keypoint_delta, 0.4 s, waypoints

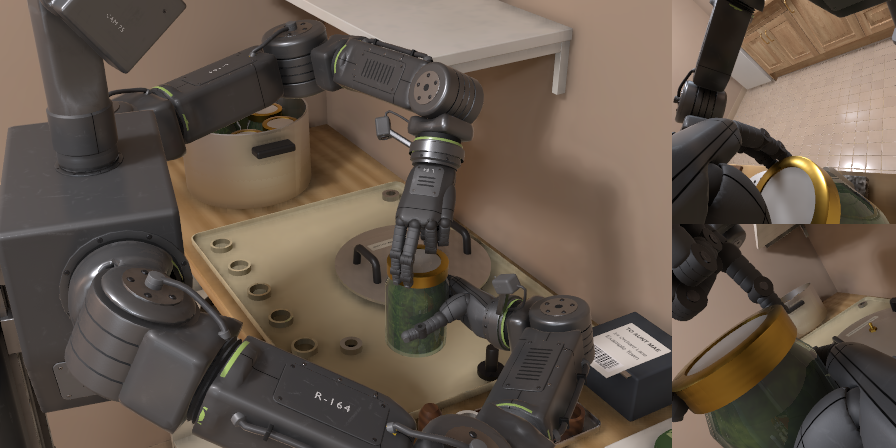R 67 639 930, -96 26 5, 5 0 100, 81, tips 13 -19 99, 17 99 98, 3 96 102, -11 95 100, -23 88 85. L 76 570 930, 0 100 -1, 32 1 95, 66, tips 2 0 103, 22 -78 106, 8 -81 106, -9 -36 47, -18 -35 42. Base. Camera 832, -2 49 87, 100 3 0

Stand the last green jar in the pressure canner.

R532490463487499556527498541t500499499i500500500m500503498r501504497l499509493 L454500549483500492521502512t512464497i496522499m498521497r500500500l500500500 B500500500
